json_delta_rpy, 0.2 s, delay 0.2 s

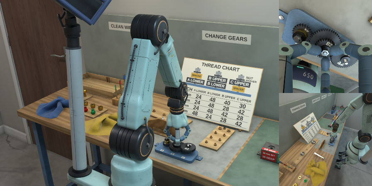R 316 25 54, 0 0 -100, 2 -100 0, 19, tips 0 -18 133, 15 9 132, -15 8 132. Base. Camera -774 -639 863, 72 56 -40, 59 -80 -7

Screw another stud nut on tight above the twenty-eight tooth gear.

{"arm": {"position": {"x": 0.3, "y": -0.4, "z": 0.0}, "rotation": {"roll": 0.1, "pitch": 0.1, "yaw": 23.0}}}
